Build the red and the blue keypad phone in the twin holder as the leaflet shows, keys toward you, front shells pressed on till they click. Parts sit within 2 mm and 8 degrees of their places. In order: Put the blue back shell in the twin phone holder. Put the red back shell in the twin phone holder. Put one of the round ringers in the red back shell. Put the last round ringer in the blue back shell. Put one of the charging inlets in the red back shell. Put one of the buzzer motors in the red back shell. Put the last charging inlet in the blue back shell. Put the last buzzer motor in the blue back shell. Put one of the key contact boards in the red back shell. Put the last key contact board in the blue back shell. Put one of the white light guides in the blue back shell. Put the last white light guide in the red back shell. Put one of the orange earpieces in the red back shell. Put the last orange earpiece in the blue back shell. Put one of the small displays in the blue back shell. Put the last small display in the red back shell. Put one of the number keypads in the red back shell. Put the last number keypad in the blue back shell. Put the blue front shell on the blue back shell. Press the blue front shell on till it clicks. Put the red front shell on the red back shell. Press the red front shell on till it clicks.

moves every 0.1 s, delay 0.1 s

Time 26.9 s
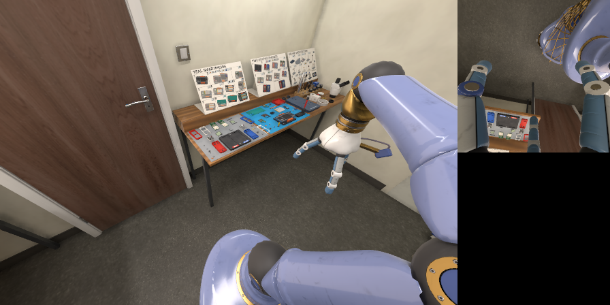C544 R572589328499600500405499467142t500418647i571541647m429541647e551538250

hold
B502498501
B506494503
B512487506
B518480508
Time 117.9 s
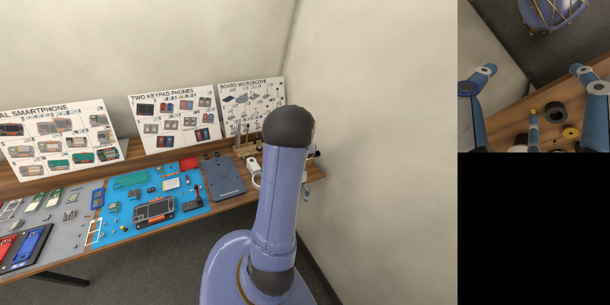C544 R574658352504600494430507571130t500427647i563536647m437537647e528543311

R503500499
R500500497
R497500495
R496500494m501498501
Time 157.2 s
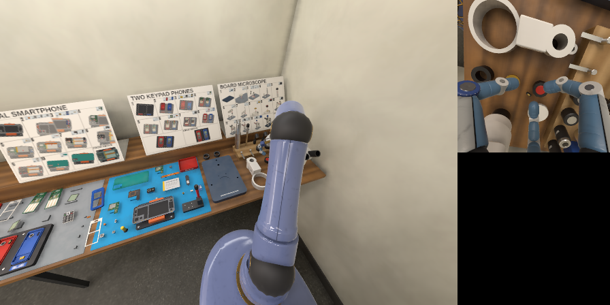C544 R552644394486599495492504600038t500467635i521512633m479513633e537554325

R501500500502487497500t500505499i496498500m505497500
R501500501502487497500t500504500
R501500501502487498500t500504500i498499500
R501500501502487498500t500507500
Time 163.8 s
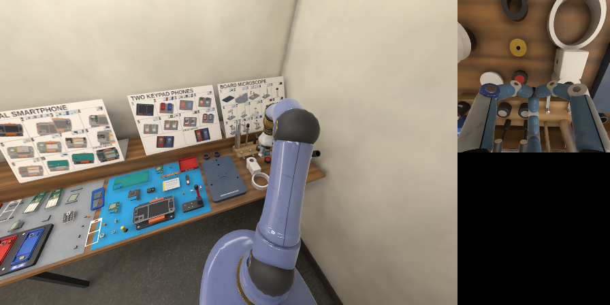C544 R545642395501600501401501515007t500489632i510506632m490505632e536549320

R451499485499486501500
R452499485499486500500
R452500485500486500500
R451501485500485501500
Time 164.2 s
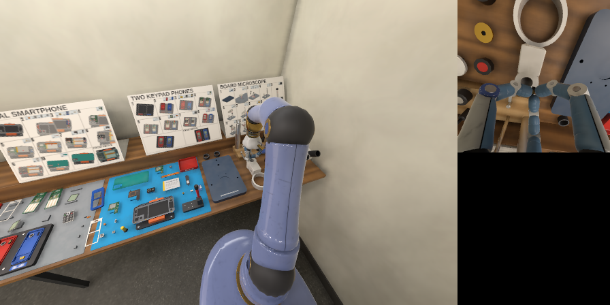C544 R524641389501600500400501494007t500489632i510506632m491506632e530545315

R452502485500486501500
R456507487499487500500
R463513489499489500500
R476517493500493501500
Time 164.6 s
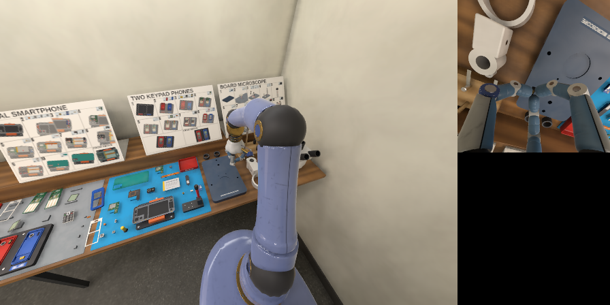C544 R504643383501600501404501474007t500489632i510506632m491506632e524544313

R487516495500496501500
R496510498
hold
hold
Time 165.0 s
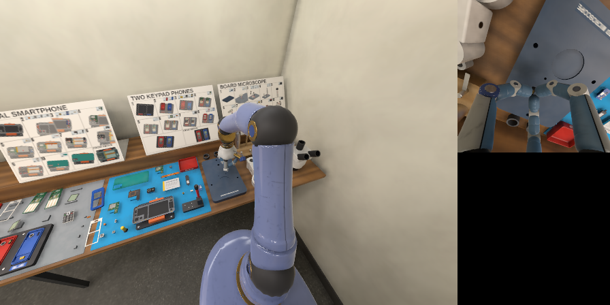C544 R497649380501600500406501467007t500489632i510506632m491506632e522545315

Rm501498499
hold
B500501500
B500505500
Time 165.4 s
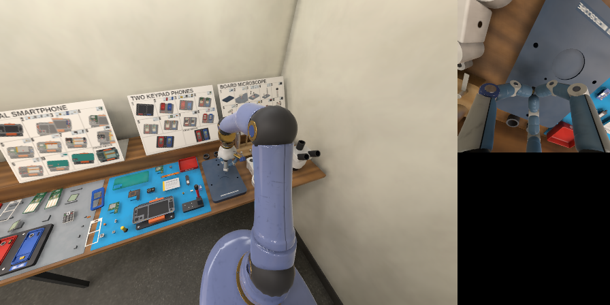C544 R497649380501600500406501467007t500489632i510506632m490505632e522545315

B500510500
B500514500
B500518500
B500522500
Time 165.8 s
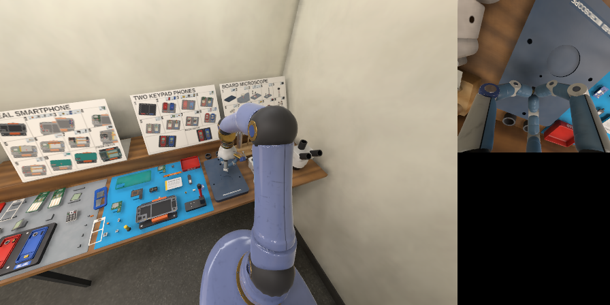C544 R498649380501600500406501467007t500488632i510506632m490505632e522545315

B500526500
B500529500
B500533500
B500537500
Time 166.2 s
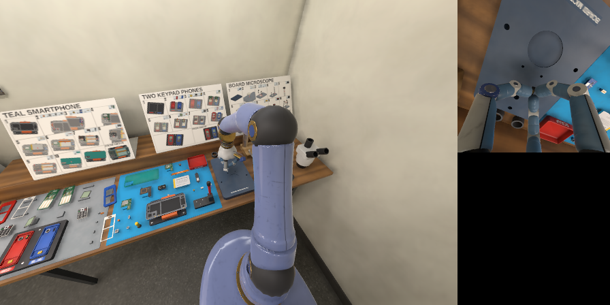C544 R497649380500600500406501467007t500488632i510506632m490505632e522545315

B500541499
B500544499
B500547500
B500548500
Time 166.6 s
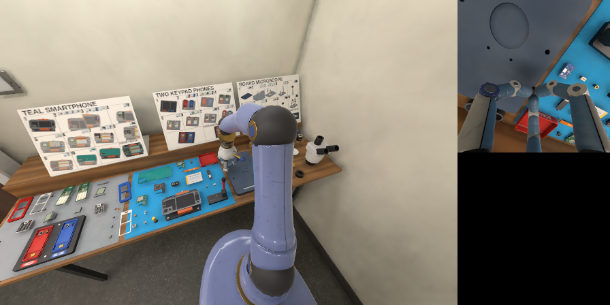C544 R497649380500600500406501467007t500488632i510506632m490505632e522545315

B500551500
B500554500
B500556500
B500558499
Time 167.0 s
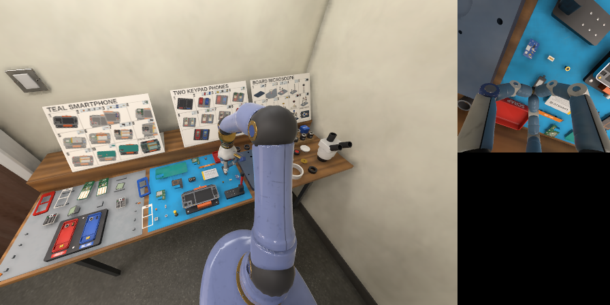C544 R498649380501600500406501467007t500488632i510506632m490505632e522545315

B500558500
B499560500
B499561500
B500562499
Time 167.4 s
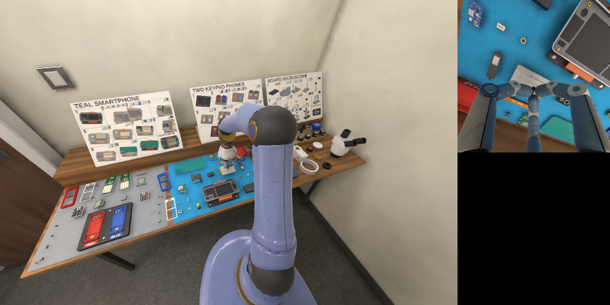C544 R497649380501600500406501467007t500488632i510506632m490505632e522545315

B500563500
B500562500
B500562500
B500562500
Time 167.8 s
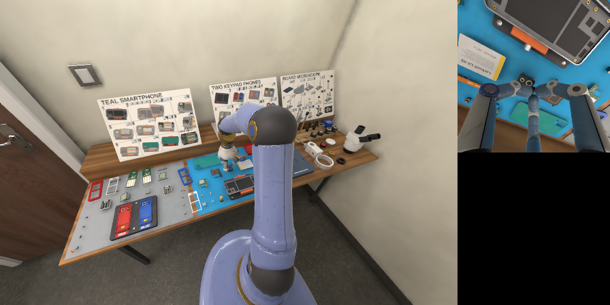C544 R498649380501600500406501467007t500488632i510506632m490505632e522545315

B500561499
B500560499
B500559500
B500558500
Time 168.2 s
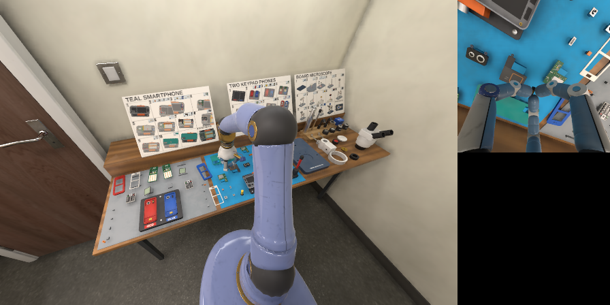C544 R497649380501600500406501467007t500488632i510506632m490505632e522545315

B500555500
Ri497498497m500499500 B500553500
B500550500
B500549499
